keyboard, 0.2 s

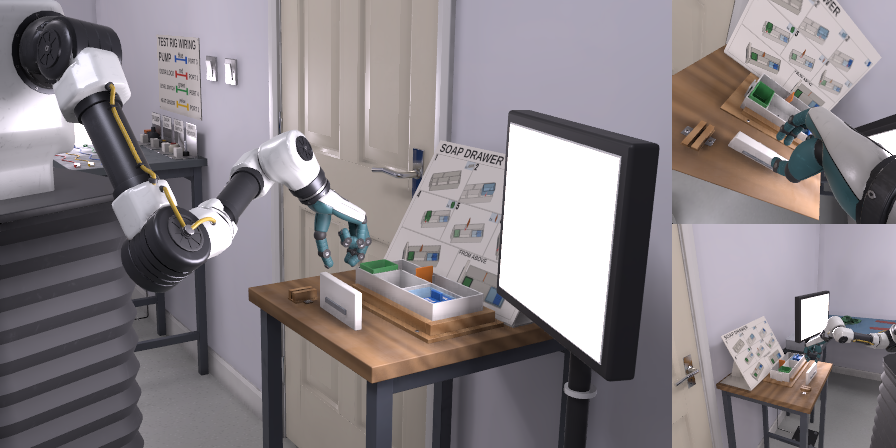R 8 432 1481, 0 100 0, 89 0 45, 27, tips 15 26 124, 24 68 125, 7 68 125, -10 40 66, -21 39 59. Base. Camera 543, 0 24 97, 100 0 0

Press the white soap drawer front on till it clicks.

> d1 f1 w1
